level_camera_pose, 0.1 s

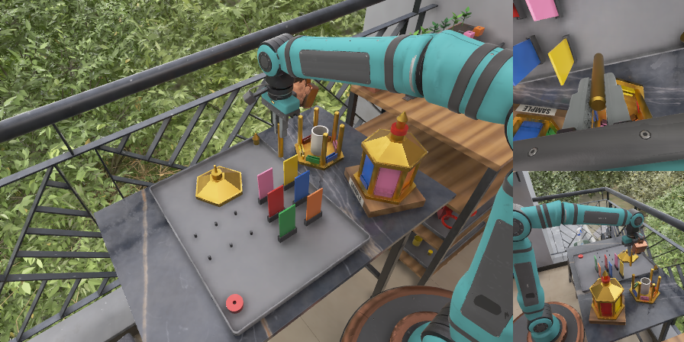R 26 577 733, -1 100 -1, -55 0 83, 15. Camera 1479, -5 71 71, 100 8 0
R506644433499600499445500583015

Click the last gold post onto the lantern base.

R519647444500600500445500583000
